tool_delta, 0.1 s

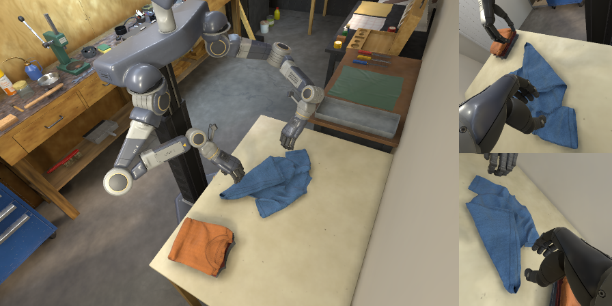R -81 909 687, 0 100 1, 95 0 -31, 40, tips 15 19 124, 21 74 125, 4 74 125, -12 75 122, -28 77 110. L 183 920 860, 11 99 7, 81 -13 57, 40, tips 15 -20 124, 21 -75 125, 4 -75 125, -12 -75 122, -27 -77 109. Base. Camera 1859, -8 75 66, 99 10 0

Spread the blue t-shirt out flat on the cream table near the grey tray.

R497513498500500509501t500500500i500500500m500500500r500500500l500500500 L496489507499498514499t500500500i500501500m500500500r500499500l500500500 B500500500
